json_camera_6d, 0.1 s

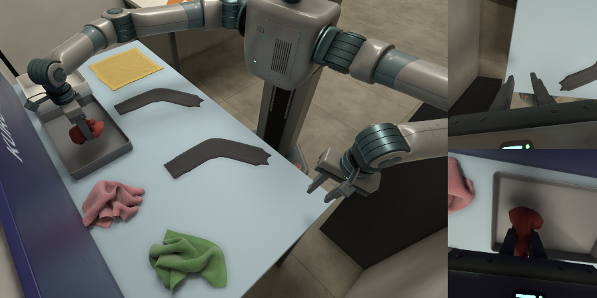R -487 -52 892, 0 61 79, -65 -60 46, 23. L 268 123 696, -12 50 86, -87 -47 16, 40. Base. Camera 765, 0 -62 -79
{"right": {"position": [-0.487, -0.052, 0.892], "rotation": [-0.758, 0.514, -0.401, -0.652, -0.601, 0.462], "gripper": 0.023}, "left": {"position": [0.268, 0.123, 0.696], "rotation": [-0.486, 0.722, -0.493, -0.866, -0.474, 0.159], "gripper": 0.040}, "base": [0.000, 0.000, 0.000]}

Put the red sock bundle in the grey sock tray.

{"right": {"position": [-0.491, -0.035, 0.917], "rotation": [-0.755, 0.515, -0.405, -0.655, -0.600, 0.459], "gripper": 0.020}, "left": {"position": [0.268, 0.123, 0.696], "rotation": [-0.486, 0.722, -0.492, -0.866, -0.475, 0.159], "gripper": 0.040}, "base": [0.000, 0.000, 0.000]}
